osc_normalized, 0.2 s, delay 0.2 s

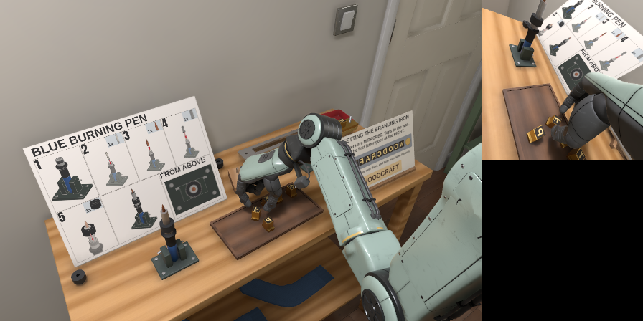R 533 102 880, 0 0 -100, 56 83 0, 16, tips 19 31 148, 20 81 150, 8 52 90, -13 49 80. Base. Camera -63 294 1532, 75 -19 -63, -26 -96 -2

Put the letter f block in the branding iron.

[0.000, -0.005, -0.056, 0.000, 0.000, 0.000, 0.80, 0.000, 0.024, 0.000, 0.001, -0.029, 0.000, 0.000, 0.000, 0.000, 0.000, 0.000, 0.000, 0.000, 0.000, 0.000]
